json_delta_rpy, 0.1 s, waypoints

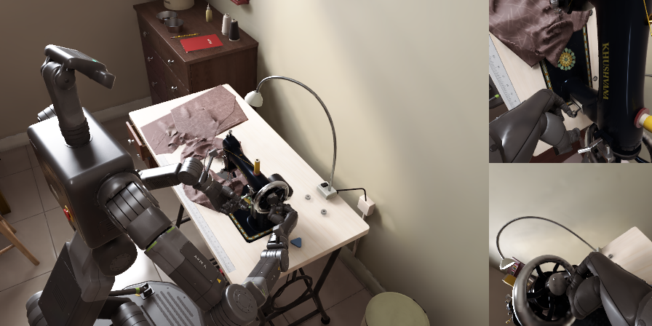R 482 -229 918, 25 97 0, 97 -25 0, 0, tips 21 44 80, 18 43 123, 6 44 75, -10 40 66, -22 38 60. L 408 -157 891, 41 -89 -21, -22 -32 92, 13, tips 15 -27 124, 15 -67 125, 6 -43 74, -10 -40 66, -21 -39 60. Base. Camera -204 -904 1967, 47 57 -67, 77 -63 0

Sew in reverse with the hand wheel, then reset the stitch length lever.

{"right": {"position": {"x": 9.5, "y": -0.2, "z": 42.5}, "rotation": {"roll": -0.1, "pitch": 0.9, "yaw": 0.0}, "thumb": {"thumb_x": -0.2, "thumb_y": 0.3, "thumb_z": -0.2}, "index": {"index_x": -0.5, "index_y": 3.7, "index_z": 1.7}, "middle": {"middle_x": 0.0, "middle_y": -0.3, "middle_z": -0.2}, "ring": {"ring_x": 0.2, "ring_y": -0.1, "ring_z": 0.4}, "little": {"little_x": 0.0, "little_y": 0.0, "little_z": -0.1}}, "left": {"position": {"x": 0.6, "y": 1.0, "z": 2.2}, "rotation": {"roll": 0.1, "pitch": -0.3, "yaw": 0.0}, "grip": 0.00, "thumb": {"thumb_x": 0.1, "thumb_y": 0.0, "thumb_z": 0.0}, "index": {"index_x": 2.5, "index_y": 13.7, "index_z": -3.7}, "middle": {"middle_x": -0.4, "middle_y": -0.1, "middle_z": 0.7}, "ring": {"ring_x": 0.0, "ring_y": -0.1, "ring_z": 0.5}, "little": {"little_x": 0.2, "little_y": 0.0, "little_z": 0.1}}, "base": {"forward": 0.2, "left": 0.1, "turn_left": 0.0}}
